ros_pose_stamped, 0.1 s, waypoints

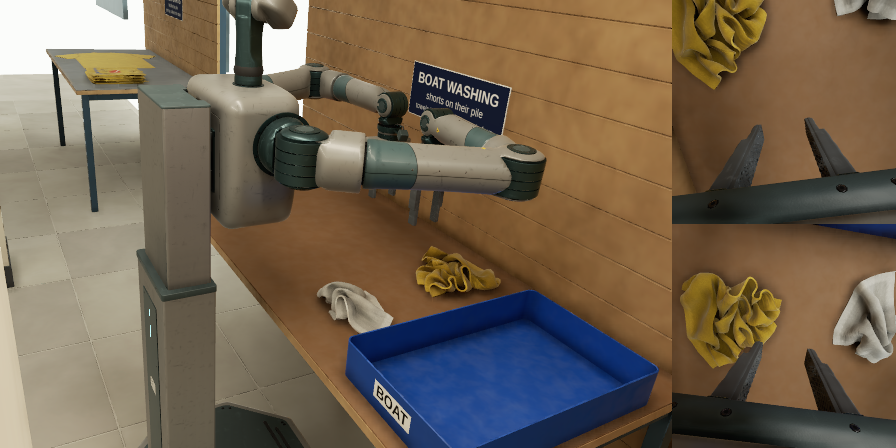R 517 -106 1012, 0 0 -100, -100 0 0, 60. L 528 108 1007, 0 -1 -100, -100 0 0, 59. Base. Camera -452 -1239 1611, 48 78 -40, 87 -49 8
right_pose: {position: {x: 0.5166, y: -0.1056, z: 1.0115}, orientation: {x: 0.707, y: -0.707, z: 0.001, w: 0.001}}
right_gripper: {position: 0.0602}
left_pose: {position: {x: 0.5277, y: 0.1081, z: 1.0072}, orientation: {x: 0.706, y: -0.708, z: 0.002, w: 0.002}}
left_gripper: {position: 0.0588}
base: {forward: 0.0000, left: 0.0000, turn_left: 0.000}

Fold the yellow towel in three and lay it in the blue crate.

right_pose: {position: {x: 0.5168, y: -0.1060, z: 1.0114}, orientation: {x: 0.707, y: -0.707, z: 0.001, w: 0.001}}
left_pose: {position: {x: 0.5743, y: 0.0874, z: 0.9840}, orientation: {x: 0.706, y: -0.709, z: 0.003, w: 0.001}}
left_gripper: {position: 0.0564}
base: {forward: 0.0001, left: -0.0007, turn_left: 0.000}
